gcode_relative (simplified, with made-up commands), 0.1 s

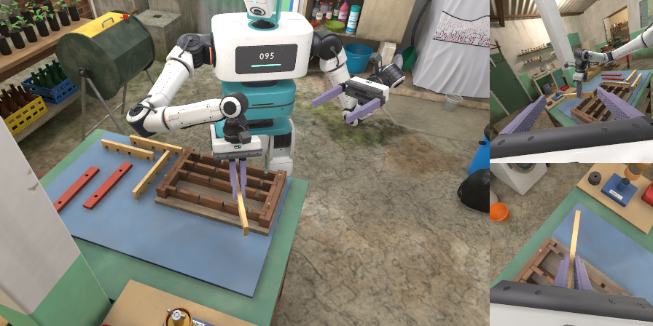R 518 -143 994, 36 0 -93, 1 -100 0, 11. L 390 148 1172, 42 -90 -14, -90 -39 -19, 128. Base. Camera 1139 -240 1701, -72 13 -68, 16 99 2

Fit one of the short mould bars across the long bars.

T1 G91 G1 X-13.9 Y13.4 Z3.8 A0.0 B0.2 C-6.1 S0.5
